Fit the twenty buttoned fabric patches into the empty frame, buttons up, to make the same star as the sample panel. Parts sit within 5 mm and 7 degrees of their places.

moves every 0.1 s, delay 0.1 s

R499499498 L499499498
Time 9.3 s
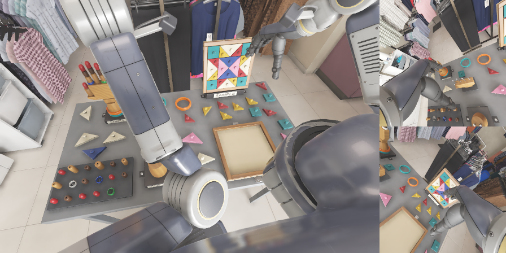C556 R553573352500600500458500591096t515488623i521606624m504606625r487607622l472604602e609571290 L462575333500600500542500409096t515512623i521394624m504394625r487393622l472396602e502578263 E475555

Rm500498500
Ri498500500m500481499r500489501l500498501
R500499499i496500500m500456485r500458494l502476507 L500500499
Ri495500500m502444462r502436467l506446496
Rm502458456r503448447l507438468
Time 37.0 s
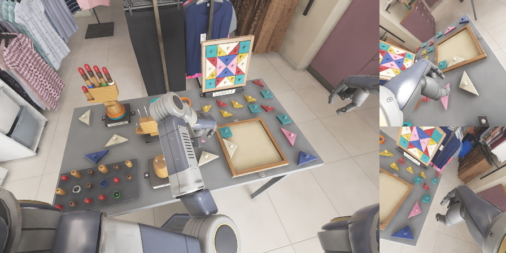C555 R618599335500600500486500599014t515526625i516567626m506544574r490540566l479540559e626549232 L507629324501600501413501450015t515474624i515433625m506456574r490460566l478461559e509600247 E502555

L447489497499490500500e496501520
L446490497500488501500e495501522
L446491497500487501500e494501524
L446491497499487500500e492500530
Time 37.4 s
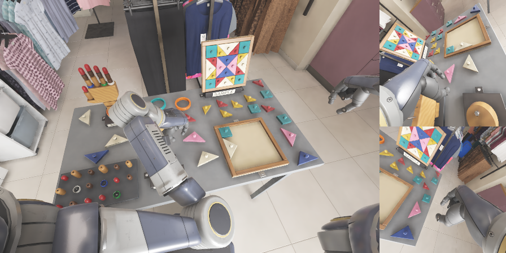C555 R618599335500600500486500599014t515526625i516567626m506544574r490540566l479540559e626549232 L483624323500600501423501436015t515474624i515433625m506456574r490460566l478461559e507601257 E502555

L446491497499487500500e488500534
L446493498500488500500e484501536
L446498501500489501500e480501538
L447502504500491501500e475501539
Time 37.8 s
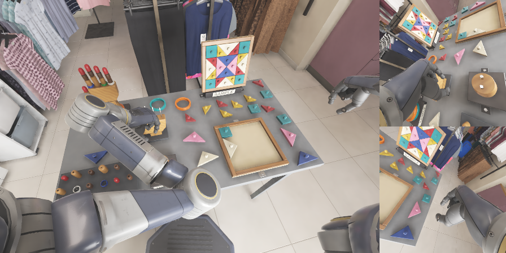C555 R618599335500600500486500599014t515526625i516567626m506544574r490540566l479540559e626549232 L460622323500600500437500423015t515474624i515433625m506456574r490460566l478461559e500601273 E502555

L448508508500494500500e470502538
L450514512500496500500e467503534
L452519516e465504529
L454522518500500500500e464505524
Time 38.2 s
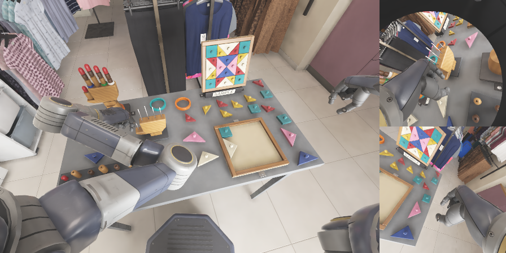C555 R618599335500600500486500599014t515526625i516567626m506544574r490540566l479540559e626549232 L438627328501600500442500419015t515474624i515433625m506456574r490460566l478461559e486602289 E502555

L457526518500503500500e464505520
L461529516500504501500e467505515
L473527511501504501500
L486521505
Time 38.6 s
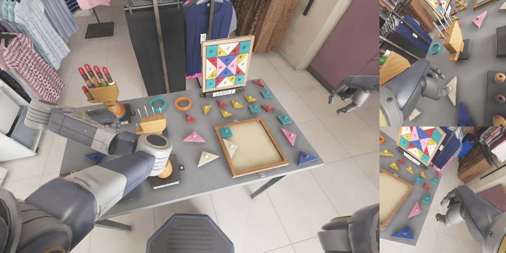C555 R618599335500600500486500599014t515526625i516567626m506544574r490540566l479540559e627549232 L422639335501600499438500422015t515474624i515433625m506456574r490460566l478461559e472604295 E502555

L495511501501501500500
hold
hold
hold
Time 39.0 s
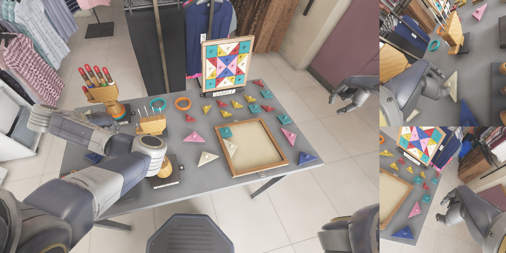C555 R618599335500600500486500599014t515526625i516567626m506544574r490540566l479540559e626549232 L421642336501600500437500422015t515474624i515433625m506456574r490460566l478461559e470605295 E502555

L499507501
L499513501
L500513500
L500511499t500496500i500504500
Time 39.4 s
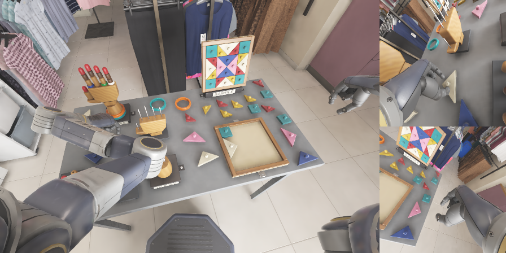C555 R618599335500600500486500599014t515526625i516567626m506544574r490540566l479540559e626549232 L421647337500600500437500422015t515474624i515433625m506456574r490460566l478461559e470607293 E502555

L499507499t500495500
Lt500495500i500505500
L499502500t500495500i500505500
Lt500495500i500501500
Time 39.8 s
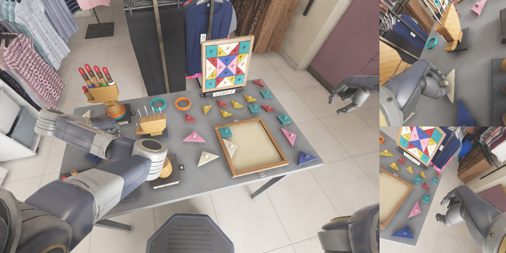C555 R618599335500600500486500599014t515526625i516567626m506544574r490540566l479540559e626549232 L421648337500600500437500422009t515470625i515437626m506456574r490460566l478461559e470607293 E502555

Lt500495500
L499502499500500500500t500497499i501504499
Lt500493498i501509498m500500499r500500499l501500499
Lt500491497i501510497m500500497r500500497l501500497
L500500499t500491497i501509497
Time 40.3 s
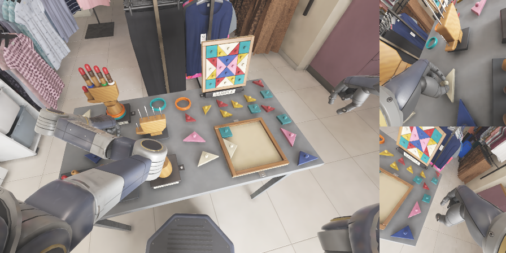C555 R618599335500600500486500599014t515526625i516567626m506544574r490540566l479540559e626549232 L421648337500600500437500422004t516467624i516441625m506456574r490460565l479461559e470607293 E502555

L499492499t500490497i501509497m500500497r500500497
L500480498t501490497m500500497r500500497l500500498e501492507
L507468495500502500500l500500498e505489508
L516462491500504500500m500500497r500500497l501499498e510488505
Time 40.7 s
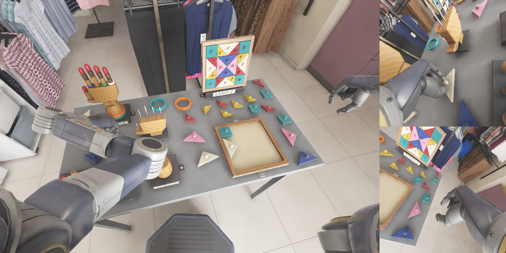C555 R618599335500600500486500599014t515526625i516567626m506544574r490540566l479540559e627549232 L422642336500600500437500423003t515466624i516442625m506456570r490460562l479460556e471605295 E502555

L526464486500505500500m500500497r500500497l501499498e526472509
L535469482500505500500e542453510
L542474480500505499500m500500497r500499498l500500498e547453501
L545478480499505499500e545462489
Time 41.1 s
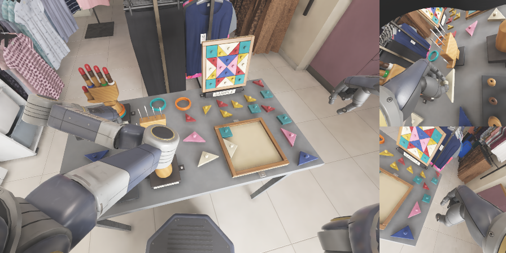C555 R618599335500600500486500599014t515526625i516567626m506544574r490540566l479540559e626549232 L435627330500600501431500427003t515466624i516442625m506456567r490460559l479460553e487589297 E502555

L546480483499504500500m500500497r500499498l500499498e546462480
L547481485e547455472
L548483486499502500500e544450465
L549485488m500499499r499499499l500499499e539449457
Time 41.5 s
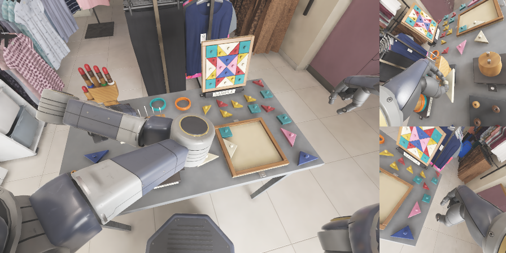C555 R618599335500600500486500599014t515526625i516567626m506544574r490540566l479540559e626549232 L455619323500600500428500431003t515466624i516442625m506456564r491459557l479459551e507570285 E502555

L550488489e536463446
L550490490500499499500e528481441
L551492493500498499500r500498500e522490438
L551495494500498500500e515494437
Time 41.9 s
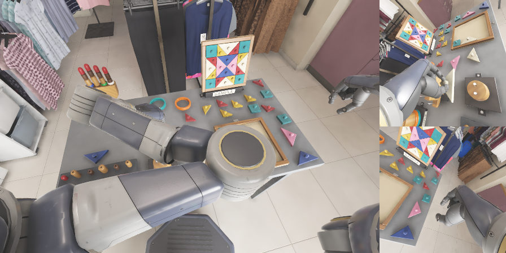C555 R618599335500600500486500599014t515526625i516567626m506544574r490540566l479540559e626549232 L478614319500600500428500431003t515466624i516442625m506455563r490458556l478458551e520559259 E502555

L552500495500498500500e510497440
L552504496501498500500e503501445
L551509496501498500500e499504452
L551511496e497504460
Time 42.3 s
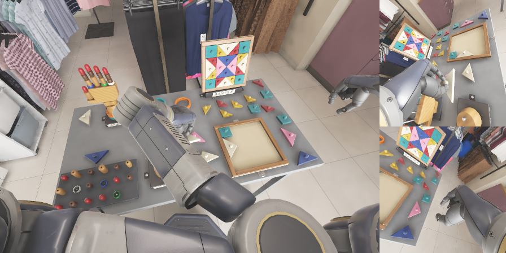C555 R618599336500600500486500599014t515526625i516567626m506544574r490540566l479540559e626549232 L501615317499600500430500428003t515466624i516442625m506455563r490457556l478458550e522559235 E502555

L550513496500499499500e496504469
L549515495e496507473
L549516495e495508480
L549516495e496508487
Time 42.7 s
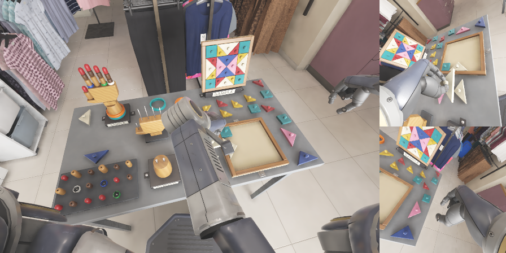C555 R618599336500600500486500599014t515526625i516567626m506544574r490540566l479540559e626548232 L524620315500600499431499427003t515466624i516442625m506455563r490457556l478458550e520560224 E502555

L549517494501502499500e497508490
L549518494501503500500e498510496
L549517495500503500500e500507502
L547518495500504499500e501509506
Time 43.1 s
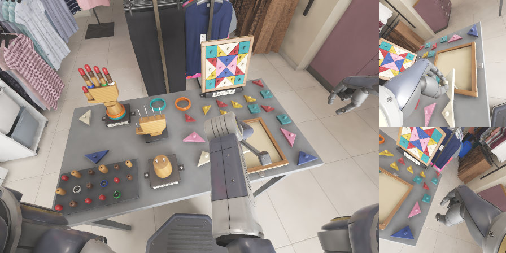C555 R618600336500600500486500599014t515526625i516567626m506544574r490540566l479540559e626549232 L546630313499600500429499430003t515466624i516442625m506455563r490457556l478458550e519565222 E502555

L544519496501504499500e501511508
L538520496501504500500
L522521497
L506519499500501499500
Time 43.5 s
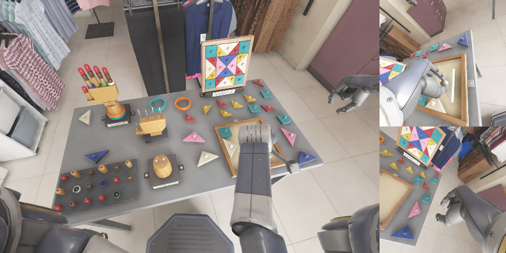C555 R618599336500600500486500599014t515526625i516567626m506544574r490540566l479540559e626549232 L565638311499600500425499434003t515466624i516442625m506455563r490457556l478458550e519570225 E502555

L500510499
L499502499
hold
hold
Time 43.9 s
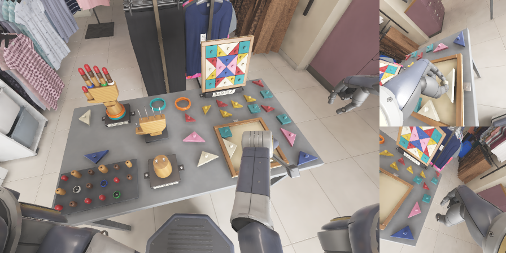C555 R618599336500600500486500599014t515526625i516567626m506544574r490540566l479540559e626549232 L566642311500600500425500434003t515466624i516442625m506455563r490457556l478458550e519572226 E502555

hold
hold
L498499500
hold
hold
L499499499
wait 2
L498500498
L498501498
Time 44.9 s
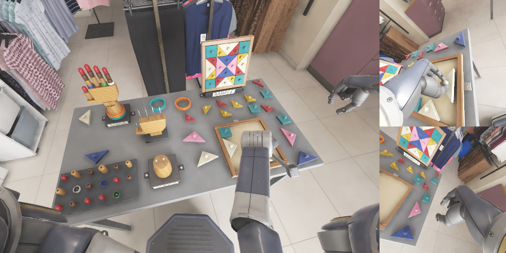C555 R618599336500600500486500599014t515526625i516567626m506544574r490540566l479540559e626549232 L565642311500600500425500434003t515466624i516442625m506455563r490457556l478458550e519572226 E502555

L498504498
L499507499
L500507498
L499506498
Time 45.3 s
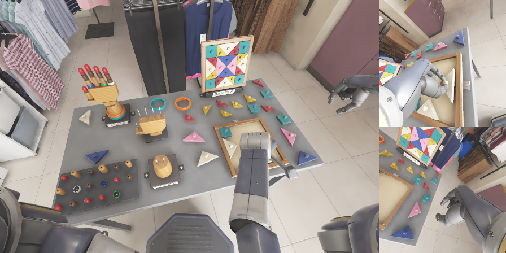C555 R618599336500600500486500599014t515526625i516567626m506544574r490540566l479540559e626549232 L565644311500600500425500434003t515466624i516442625m506455563r490457556l478458550e518573226 E502555

L499503498
L499501498t501493498i501507498
L499500498t500498499i500502499
Lt500501500i500499500
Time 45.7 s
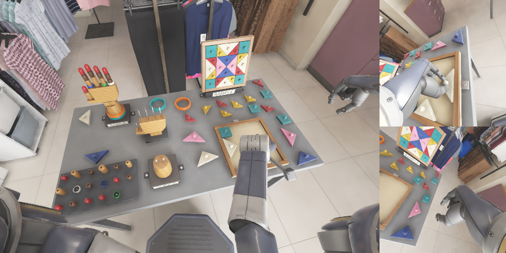C555 R618599336500600500486500599014t515526625i516567626m506544574r490540566l479540559e626549232 L565646310500600500425500434003t515466624i516442625m506455563r490457556l478458550e518574225 E502555

L499500499t500502500i500498500
Lt500503500i500497500
Lt500503500i500497500
Lm500500501r500501501l500501501
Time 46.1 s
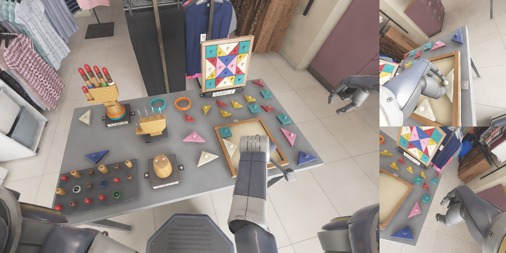C555 R618599336500600500486500599014t515526625i516567626m506544574r490540566l479540559e626549232 L565646310500600500425500434007t515469624i516439625m506455563r490457556l478458550e518574225 E502555

Lt500502500i499497500m500502504r500502503l500502504
Lm500503506r500504505l501503504
L499498499t500503500i499496500m500500505r500502506l501502505
L499489499i500497501m500500503r500500504e502491500
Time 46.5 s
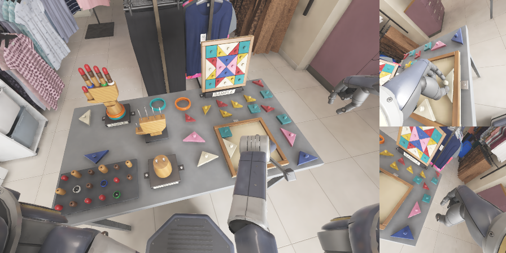C555 R618599336500600500486500599014t515526625i516567626m506544574r490540566l479540559e626549232 L565646310500600500425500434010t515471624i515436625m506457568r490460560l479461554e518574225 E502555

L496479499500501500500m500500502r500499503e503486500
L484475501500502500500m500500502r500500502l500500502e502486498
L470474503500502500500m500500502r500500502e501488496
L458477505500502500500m500500502r500500502l500500502e501490498
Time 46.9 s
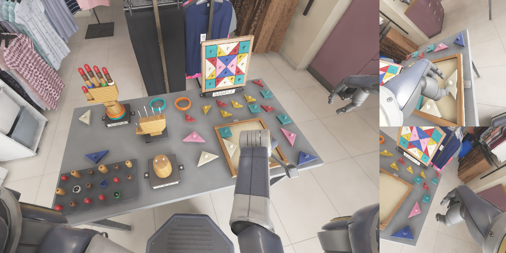C555 R618599336500600500486500599014t515526625i516567626m506544574r490540566l479540559e626549232 L560637311500600500424500436014t515473624i515433626m506457570r490460564l479461557e519568224 E502555

L450482505500503500500m500500502r500500502e501494501
L448485505m500500502l500500501e502495505
L447487506m500500502e503495508
L447487506m500500502e503498513
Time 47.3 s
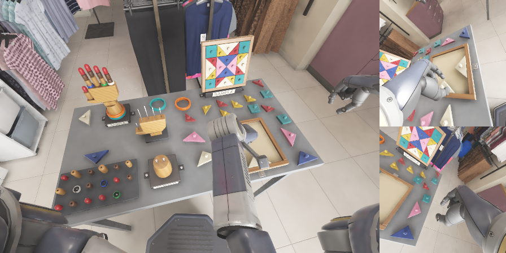C555 R618599336500600500486500599014t515526625i516567626m506544574r490540566l479540559e626549232 L539629313501600500422501438014t515473624i515433626m506457572r490460566l478461559e520565225 E502555

L447487506e504498516
L447488506500498501500e503499521
L447488505500496500500e503498523
L447488505499495500500e503498528
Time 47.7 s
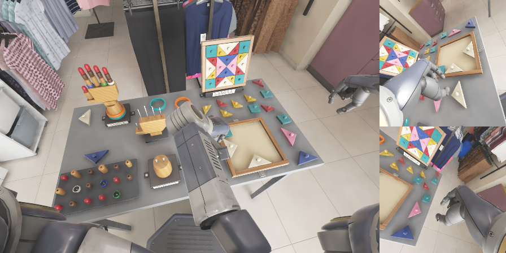C555 R618599336500600500486500599014t515526625i516567626m506544574r490540566l479540559e626549232 L516624317500600500423500436014t515473624i515433626m506457574r490460566l478461559e521565234 E502555

L447489505499494500500e502499532
L446490505500493500500e500499536
L446491504500492501500e497499539
L446493505500491501500e495500542
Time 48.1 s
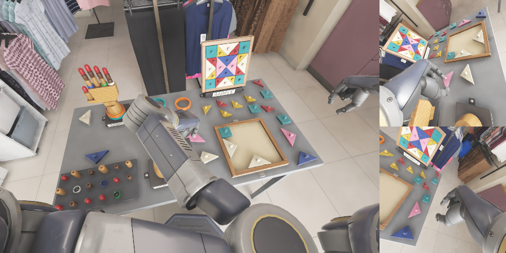C555 R618599336500600500486500599014t515526625i516567626m506544574r490540566l479540559e626549232 L493619319501600500430501429014t515473624i515433626m506457574r490460566l478461559e521564249 E502555

L446495506500490500500e491501547
L446497507499489500500e486503550
L446499508499489500500e482503551
L446500508500489500500e477505550
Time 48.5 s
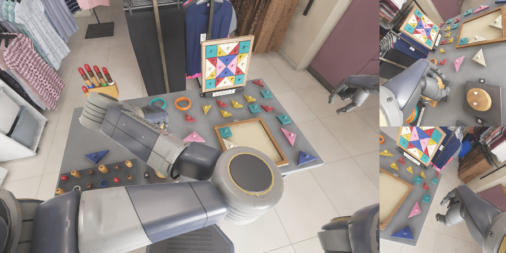C555 R618599335500600500486500599014t515526625i516567626m506544574r490540566l479540559e626549232 L469618322500600500442500419014t515473624i515433626m506457574r490460566l478461559e515565272 E502555

L446501509500489500500e472505549
L446502509500490501500e468505546
L446503509500491501500e464505543
L446504509500491500500e460505540
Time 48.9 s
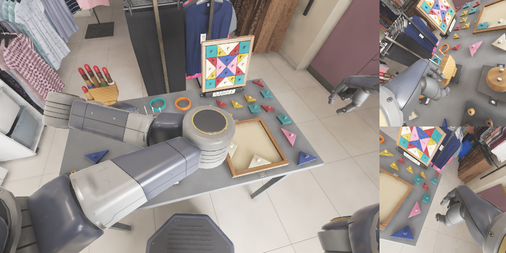C555 R618599335500600500486500599014t515526625i516567626m506544574r490540566l479540559e626549232 L445618326500600500455500411014t515473624i515433626m506457574r490460566l478461559e501567293 E502555

L447504510500492500500e457504536
L447505511501493500500e457505531
L447505511501495500500e455505527
L448506512500496500500e452503523
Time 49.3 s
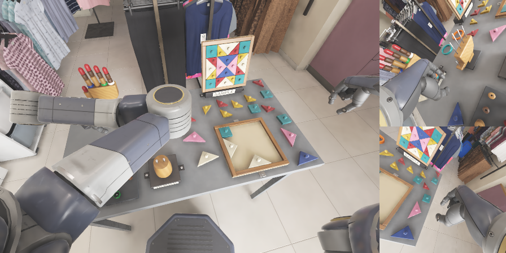C555 R618599335500600500486500599014t515526625i516567626m506544574r490540566l479540559e626549232 L422621332501600500466500406014t515473624i515433626m506457574r490460566l478461559e481569307 E502555

L448507513e453503519
L449507516501499501500e452505514
L450508519501500501500e453504510
L453511522501502501500e453502507
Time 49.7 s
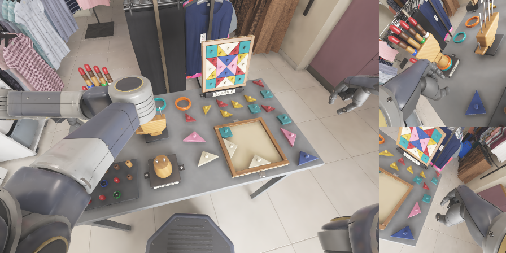C555 R618599335500600500486500599014t515526625i516567626m506544574r490540566l479540559e627549232 L400624339501600500468500405014t515473624i515433626m506457574r490460566l478461559e459571314 E502555

L458513526500503500500
L466514531500504500500
L474516535501504501500
L481522539501505501500
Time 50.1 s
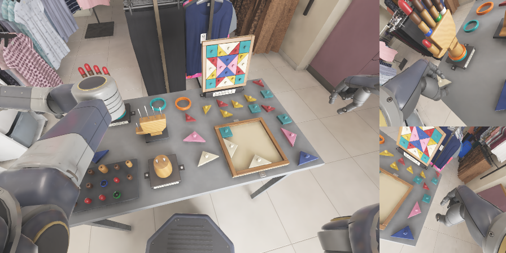C555 R618599335500600500486500599014t515526625i516567626m506544574r490540566l479540559e627549232 L383629351501600499463499407014t515473624i515433626m506457574r490460566l478461559e441572315 E502555

L486526538501506501500e467508493
L491525527501505500500e474506492
L496521515501503500500
L499511506
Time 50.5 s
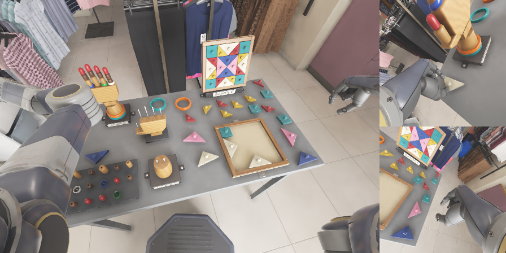C555 R618599335500600500486500599014t515526625i516567626m506544574r490540566l479540559e627549231 L377641365501600499456499410014t515473624i515433626m506457574r490460566l478461559e428576311 E502555

L501502501501501501500
hold
L501500500501500500500
hold
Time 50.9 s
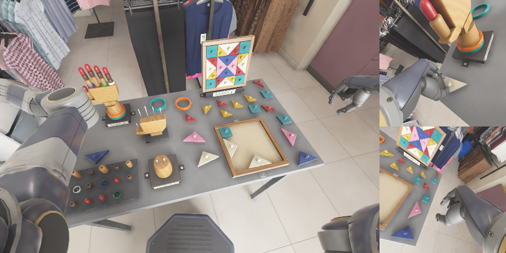C555 R618599335500600500486500599014t515526625i516567626m506544574r490540566l479540559e627549232 L377642366500600500455500411014t515473624i515433626m506457574r490460566l478461559e428577311 E502555

L500501499
L500506499
L501511500
L500513500
